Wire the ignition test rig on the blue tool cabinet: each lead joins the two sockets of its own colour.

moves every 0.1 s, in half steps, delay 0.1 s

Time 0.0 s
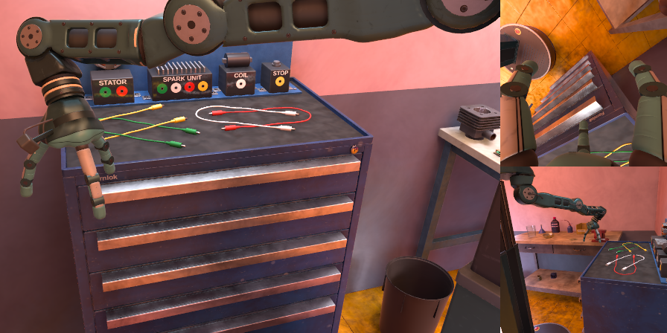C528 R434606433500600500438500579148t500416653i573542653m427542653e486534433

hold
R500496500
R500484500e500486500
R500470500e500470500
R500458500e500458500
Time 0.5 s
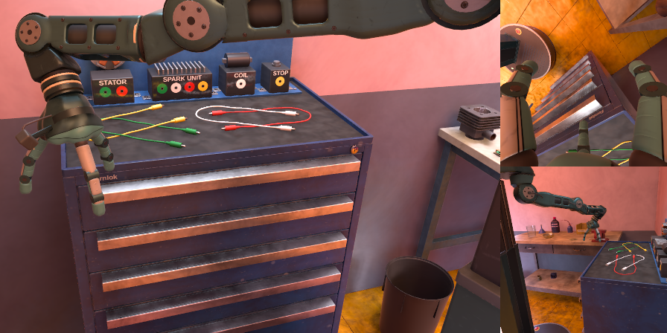C528 R434603433500600500438500579148t500416653i573542653m427542653e485530433

R503450500e497450500
R503446500e497446500
R502450501e500450500
R500458500e500458500
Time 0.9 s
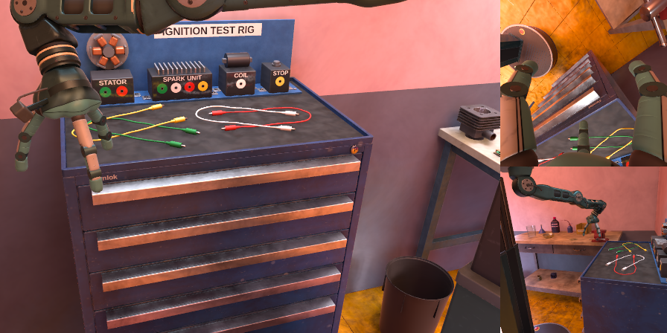C528 R434591433501600500438500579148t500416653i573542653m427542653e485519433

R500456500e500456500
R501456498e500456500
R503456500e500456500
R503456500e500458500
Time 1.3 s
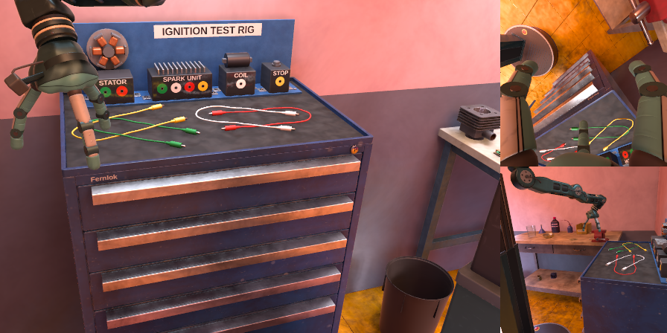C528 R434582433500600500438500579148t500416653i573542653m427542653e485509433

R500462500e500462500
R500474500e503472500
R500488500
hold
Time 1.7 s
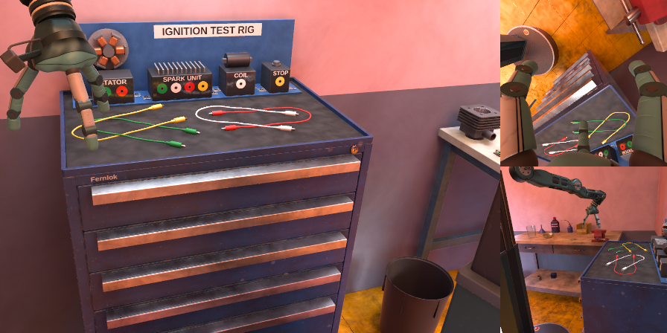C528 R434576433500600500438500579148t500416653i573542653m427542653e486503433

hold
hold
hold
R503502512501512498500t500502500i499499500m501499500
R505508526505524496500t500507500i494497500m506497500e509520514
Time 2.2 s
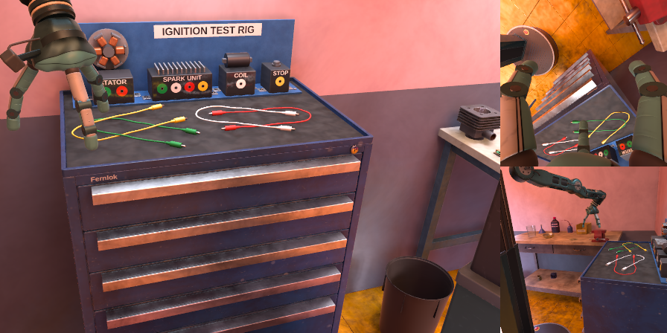C528 R434576433500600500439500579148t500416653i573542653m427542653e486503433

R509516542508536493500t500512500i490494500m510494500e517532520
R512522554509546492500t500511500i490494500m510494500e519528529
R515520561509552492500t500508500i491495500m509495500e519524531
R519516561509554492500t500505500i491495500m509495500
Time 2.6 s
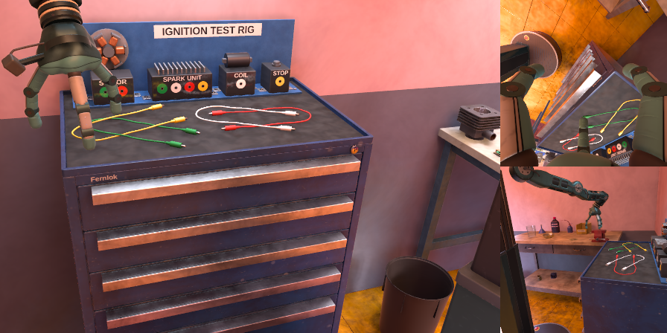C528 R436580443506600505465498594127t500428653i562536653m438536653e489509439

R525514563507552490500t500504500i491495500m509495500
R531514563506552489500t500505500i491495500m509495500
R531512563507552490500t500507500i491495500m509495500
R532510564507552490500t500508500i490494500m510494500
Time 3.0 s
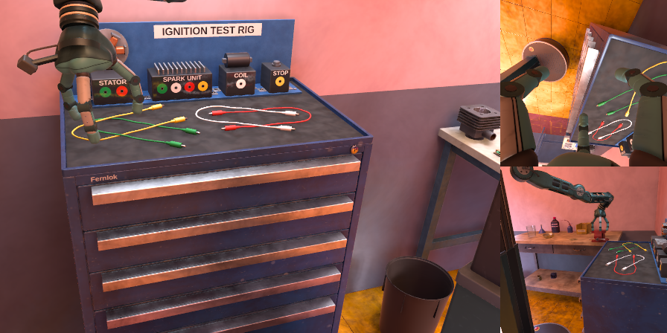C528 R442583457517598506505494600107t500434653i552530653m448530653e495517446

R534508565507552490500t500509500i490494500m510494500
R535508561506550489500t500508500i490494500m510494500
R529506549506540492500t500508500i490494500m510494500
R521504535504530495500t500508500i489494500m511494500
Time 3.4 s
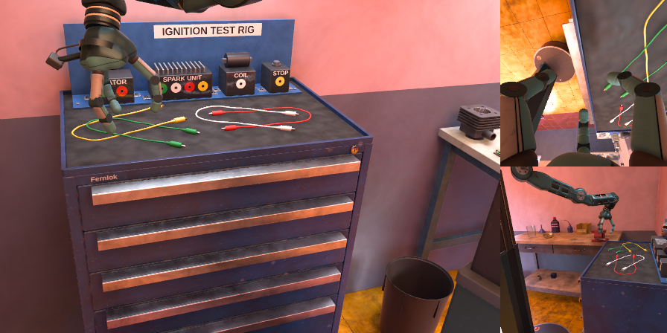C528 R450585470526597502541487590082t500445653i540523653m460523653e500521453

R511502518503516500500t500509500i489494500m511494500
Rt500512500i489494500m511494500
Rt500512500i489493500m511493500
Rt500513500i489493500m511493500
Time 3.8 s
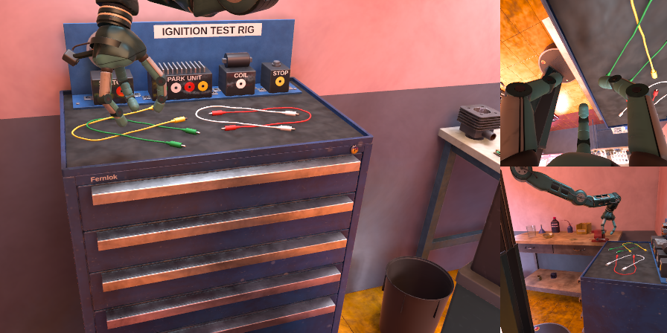C528 R452585474526596501550486585055t500457653i528516653m472516653e502523454

Rt500513499i489494499m511494499
Rt500513499i494497499m506497499
Rt500513500i496497500m504497500 B500500504
Rt500511500i498499500m502499500 B500500515
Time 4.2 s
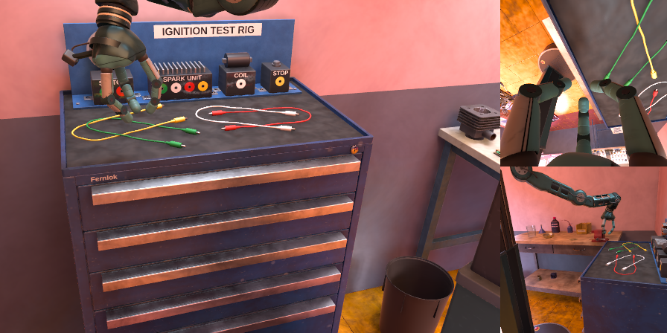C528 R452585474526596501550485586027t500473652i517510652m483510652e502523454

R500500500t500505498i490494496m511494496 B500500531
R497500498t500501500i499499500m501499500 B500500546
R496500495t500504499i495497498m505497498 B500500558
Rt500512496i489494494m511494494 B500500565
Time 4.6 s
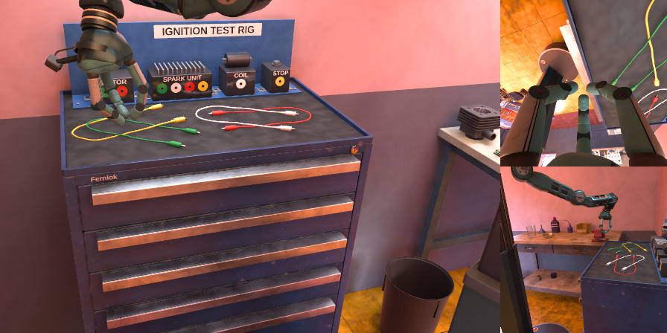C528 R445585460526596504540486590015t500480652i512507651m488507651e495523443

Rt500502501i503502501m497502501 B500500569
B500500569
Rt500494503 B500500565
B500500557
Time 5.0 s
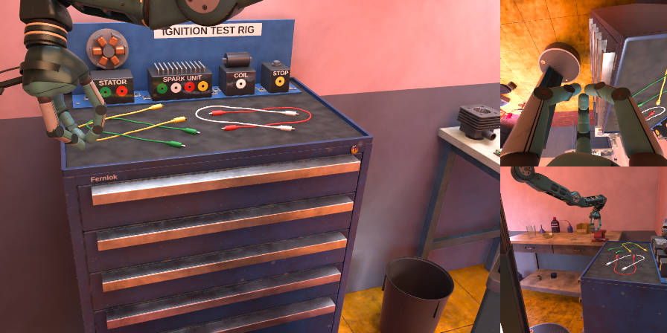C528 R435585430525596509521485597014t500484652i513507652m487507652e488523425

B500500545
B500500530
R500500503 B500500515
R501500506 B506500500
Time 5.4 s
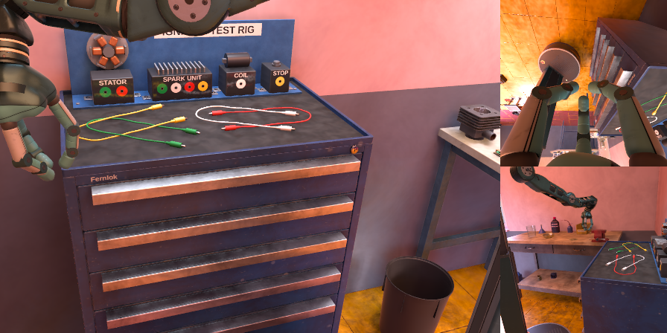C528 R432585412524596512509485599018t500482653i515509652m485508652e485523415

B519500489
B534499480
R490506507500500497500 B546499473
B552499471
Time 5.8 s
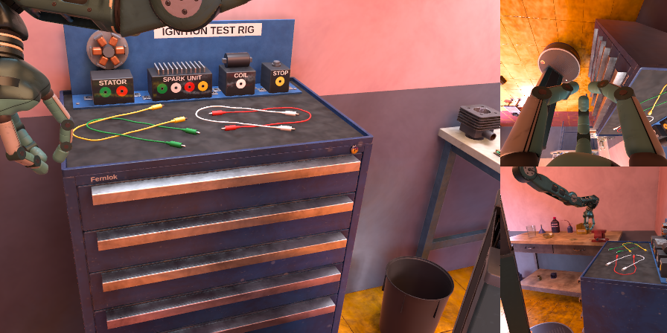C528 R425584423523597512513485598018t500482653i515509652m485508652e475522427

B552499472
B546499474
B534499481
B517500490
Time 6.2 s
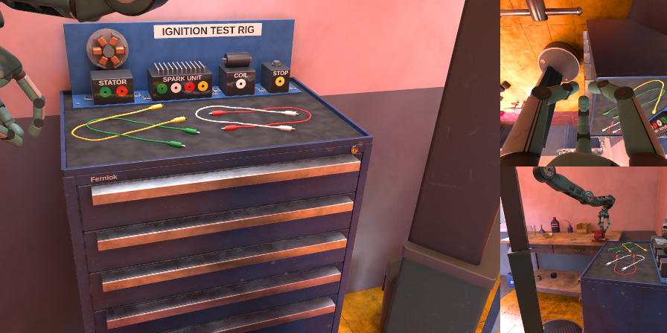C528 R406586448526596509520485597018t500482653i515509652m485508652e459522444

hold
hold
hold
hold
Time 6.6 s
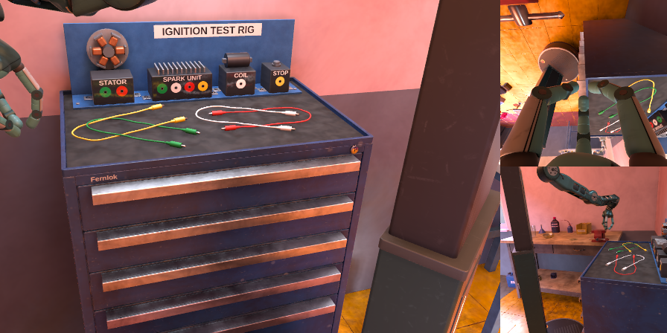C528 R406585449525596509521485597018t500482653i515509652m485508652e459522445

hold
hold
hold
hold
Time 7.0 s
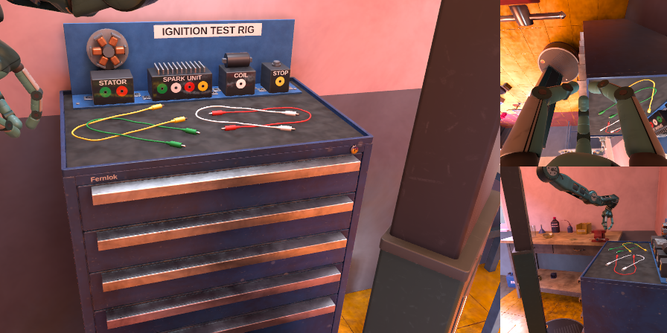C528 R405586450526596509521485597018t500482653i515509652m485508652e459522445

hold
R502500504500502500500
R505504526506510499500
R512508554510520500500
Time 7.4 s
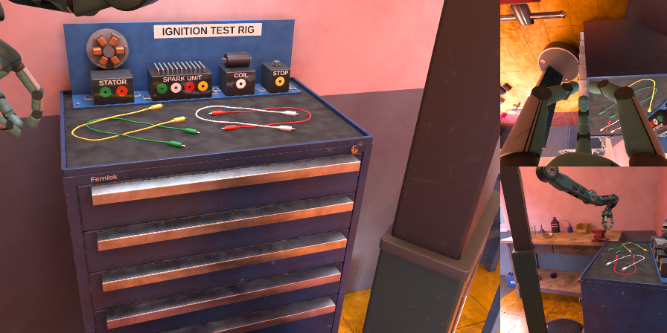C528 R406585450526596509523484596018t500482653i515509652m485508652e459523446

R524512582516532502500
R535512603520542503500
R541512613525546503500
R543512614525546506500
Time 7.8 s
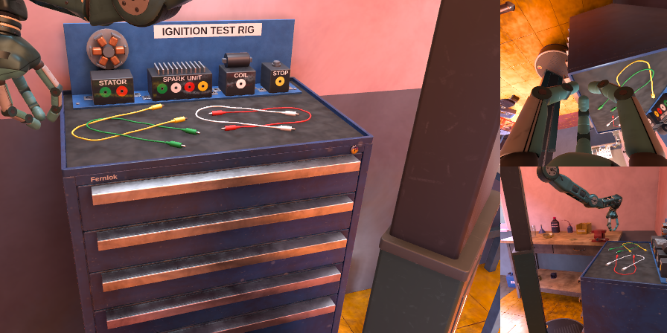C528 R412588469528595515547473584018t500482653i515509652m485508652e467532453

R544512612526548509500
R544512612527548510500
R546510609529546511500
R551510610529546511500
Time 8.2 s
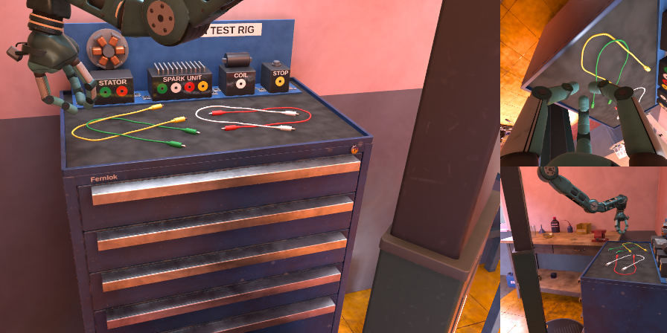C528 R422590495528593523575464555018t500482653i515509652m485508652e477540460

R552510608529546514500
R553510606531546515500
R554510605530546517500
R554510602531546518500
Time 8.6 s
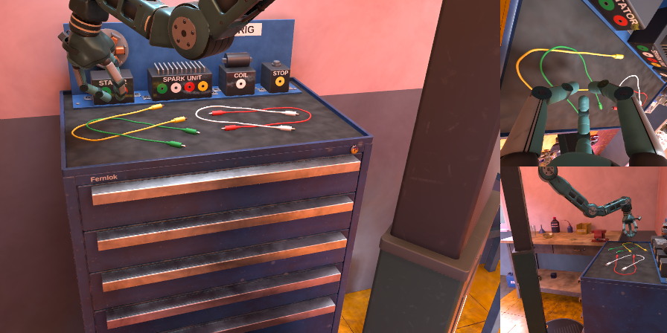C528 R433592519528590533592465517018t500482653i515509652m485508652e486546464

R544512582526536515500
R532510558519526511500
R516506529511514506500
R504502508
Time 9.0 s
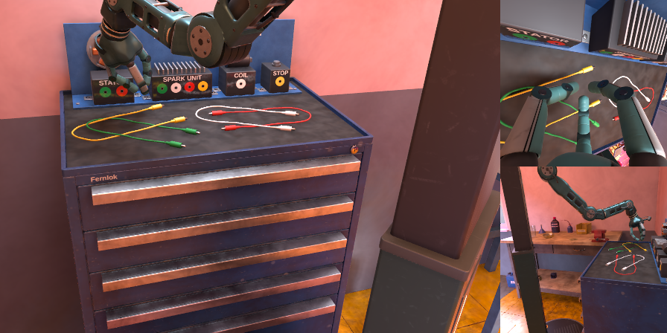C528 R442594535528587540596475487018t500482653i515509652m485508652e491548465

hold
R498500499502498501500
hold
hold
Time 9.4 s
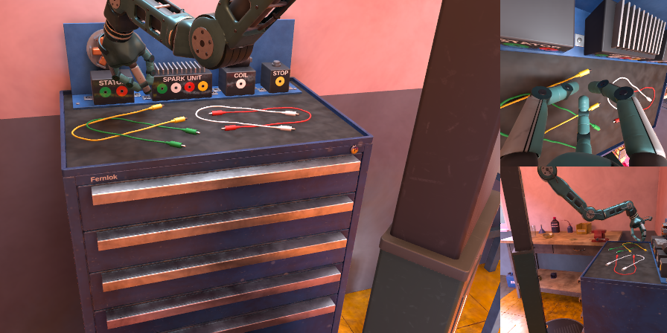C528 R442594535528587542596475487018t500482653i515509652m485508652e492549465

Ri491495499
Ri484491490
Ri484491490
Ri485492490
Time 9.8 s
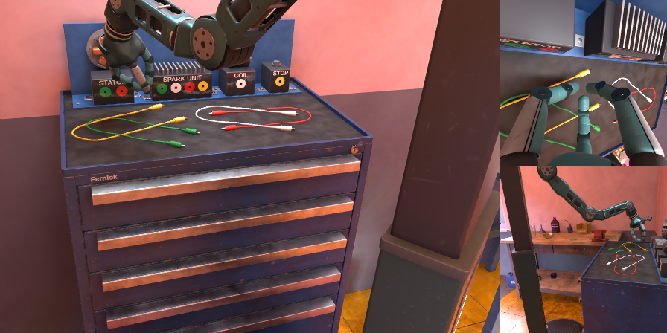C528 R442594535528587542596475487010t500482653i505503648m485508652e492549465

Ri489494490
Ri492495491
hold
hold
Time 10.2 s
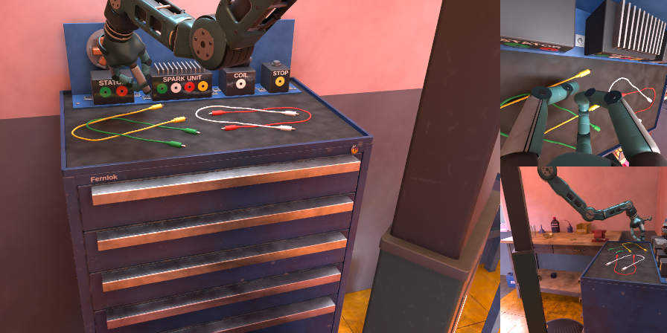C528 R442594535528587542596475487013t500482653i492495636m485508652e492549465

hold
R502512511
R506524522
R508532523
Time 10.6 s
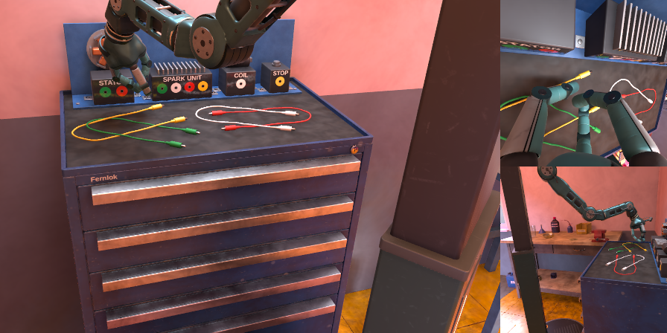C528 R443597537528587542596475487013t500482653i491495634m485508652e492548466

R507532520500502500500
R504520511
R500506503500500500500
hold
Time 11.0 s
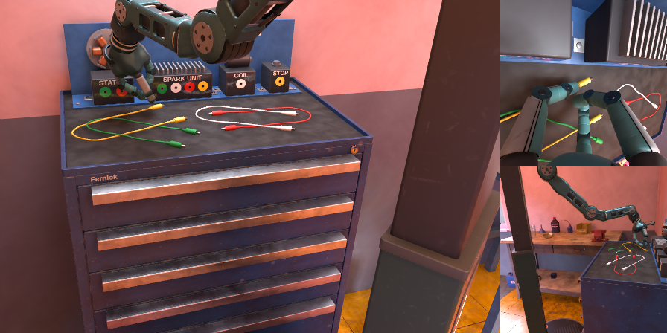C528 R444602540528587541596475486013t500482653i491495634m485508652e491547468

hold
hold
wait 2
R503508502
R505516506
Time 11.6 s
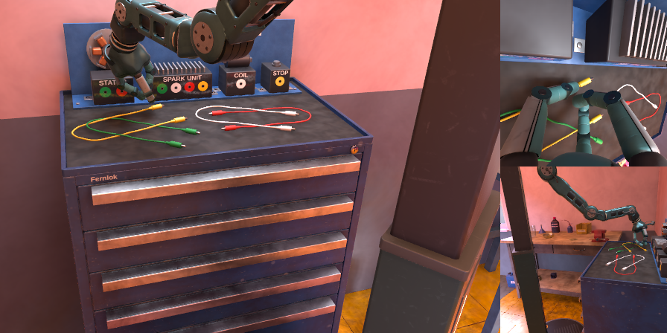C528 R444602540528587541596475487013t500482653i491495634m485508652e492547468

R507522508
R506524509500498500500
R505522506
R502518504
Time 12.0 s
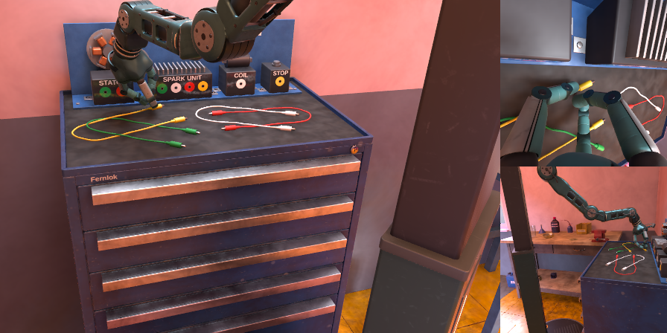C528 R445607542528587541596475487013t500482653i491495634m485508652e492546469

R499512502
R498506499
Rt500498500
Rt500497500
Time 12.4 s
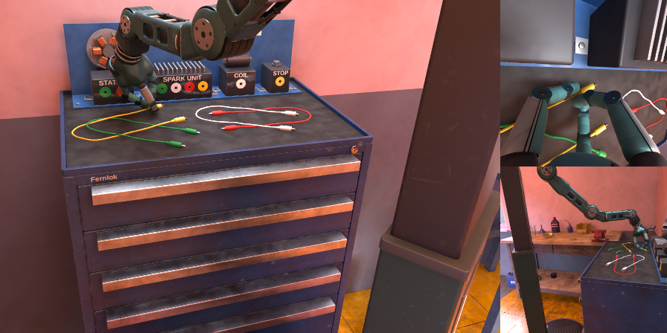C528 R445608542528586542596475487013t500484652i491495634m485508652e492546469

hold
Rt500496501m498501500
Rt500505502m508495500
Rt500517496m516491491
hold
Rm510494492
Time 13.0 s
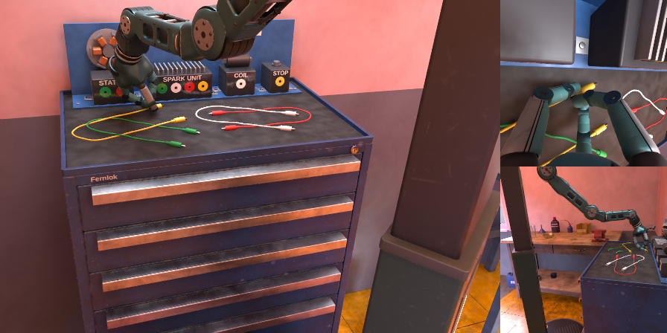C528 R445609542528587541596475487002t500490651i491495634m493504650e492546469

Rt500507497m507496495
hold
hold
hold
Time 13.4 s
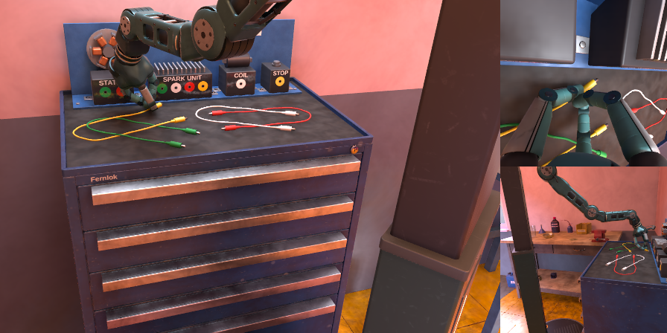C528 R445609542528587541596475487002t500491652i491495634m492504649e492546469

hold
Rm507496496
hold
hold
R508484499497492498500
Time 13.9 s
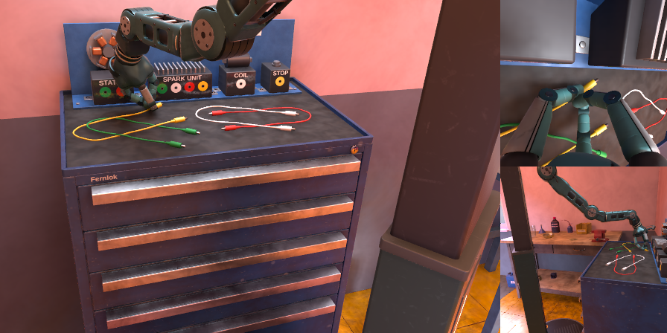C528 R445609542528587541596475487002t500491652i491495634m492504650e492546469

R521466498492478497500
R541454498490462497500
R562454501488448496500
R572470506487442498500
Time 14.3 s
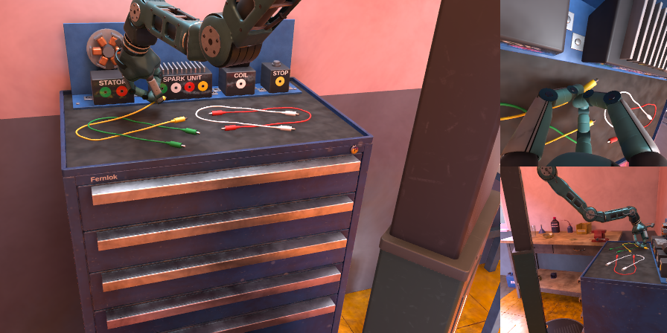C528 R451601542521588542596473509002t500491652i491495634m492504650e500551469

R577488510487440500500
R578500516490438503500
R576506522492438504500
R569508531496442505500
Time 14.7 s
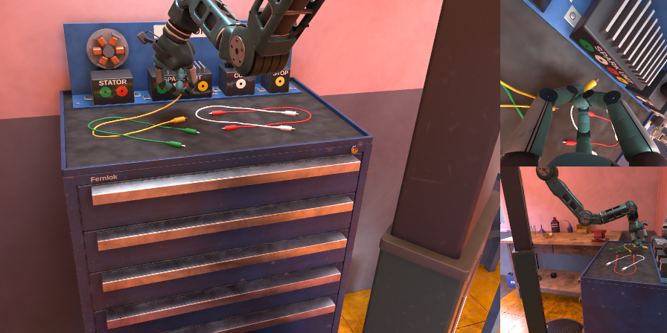C528 R467599544501592540581476553002t500491652i491495634m492504650e512553473

R560506540500448507500
R545504536502460507500
R530502527502472507500
R514502515500486503500
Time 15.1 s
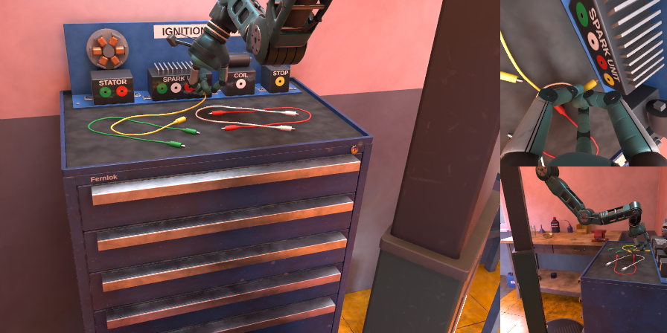C528 R478600551482591537559480578002t500491652i491495634m492504650e518549481

hold
R498500499501500498500
hold
hold
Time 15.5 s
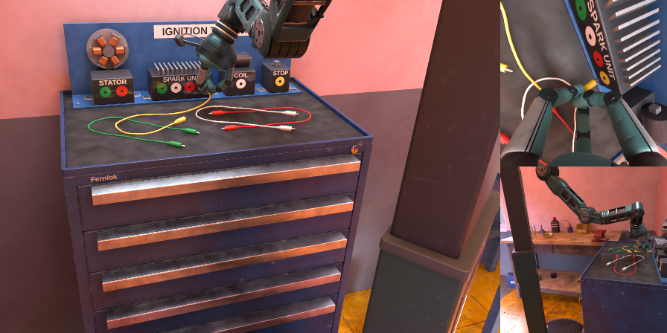C528 R479600553480591537556480580002t500491652i491495634m492504650e518548482

Rt500510495m510494494
Rt500519488m515491489
hold
hold
